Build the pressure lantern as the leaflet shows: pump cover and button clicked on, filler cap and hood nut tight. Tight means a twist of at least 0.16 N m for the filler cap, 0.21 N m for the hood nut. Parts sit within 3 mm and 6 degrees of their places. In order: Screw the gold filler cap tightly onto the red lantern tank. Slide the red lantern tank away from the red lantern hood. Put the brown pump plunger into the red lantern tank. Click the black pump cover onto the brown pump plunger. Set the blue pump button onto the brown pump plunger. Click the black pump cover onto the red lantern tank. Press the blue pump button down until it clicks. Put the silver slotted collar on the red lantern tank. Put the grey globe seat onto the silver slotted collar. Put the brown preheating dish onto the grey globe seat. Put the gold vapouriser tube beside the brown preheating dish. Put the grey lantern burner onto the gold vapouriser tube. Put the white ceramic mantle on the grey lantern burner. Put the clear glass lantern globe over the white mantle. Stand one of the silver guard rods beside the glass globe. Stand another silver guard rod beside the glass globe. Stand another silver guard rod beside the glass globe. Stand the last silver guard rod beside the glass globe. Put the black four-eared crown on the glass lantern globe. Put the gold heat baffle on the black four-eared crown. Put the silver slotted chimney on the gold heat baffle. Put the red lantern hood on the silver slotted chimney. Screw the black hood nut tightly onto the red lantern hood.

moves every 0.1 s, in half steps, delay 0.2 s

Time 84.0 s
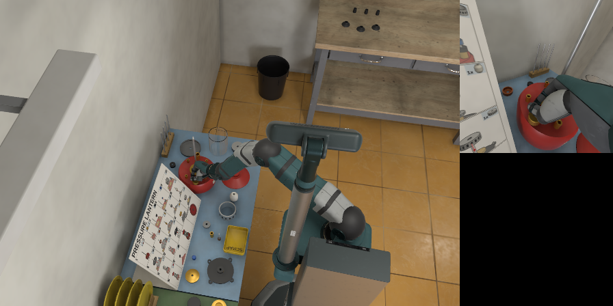C555 R456918509455588485468499595000t523548619i516555624m507544564e529800460

R504504500501498497500t491481501m500501501
R500502500502496495500t497495500
R499502498503492492500t501503500
R497500499505486487500t502506500
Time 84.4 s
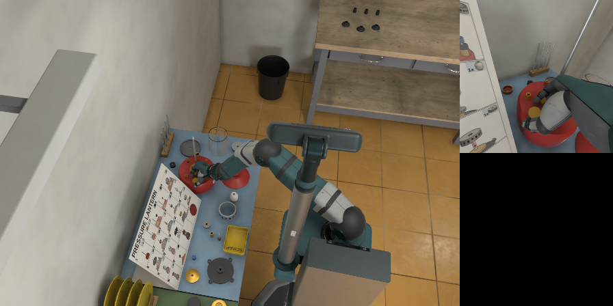C555 R457919508456588485468500595029t514515625i515575625m506543574e529800460

R498498501507480483500t502505500
R497496499510476479500
R499496498512474479500
R497496499512472479500
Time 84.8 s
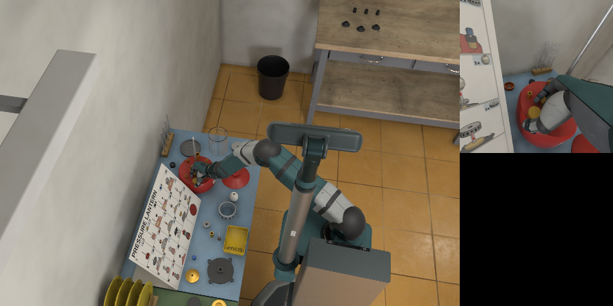C555 R457919508465592485459500591026t515518624i515575626m506544574e529799460

R497498499513472480500
R499500498514472482500
R498500496514470482500
R498498496514470482500
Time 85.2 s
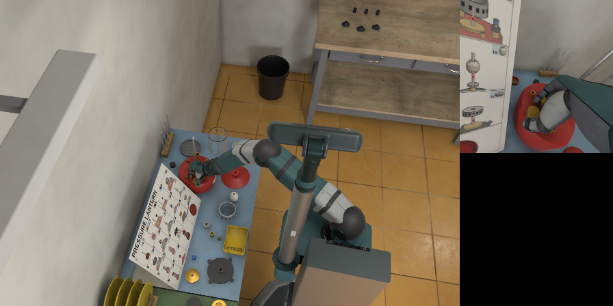C555 R457919508482598488443500582025t515519624i515575626m506544574e529799459

R498498496514470484500
R500498496515470486500
R500500496516470488500
R500500496517470489500
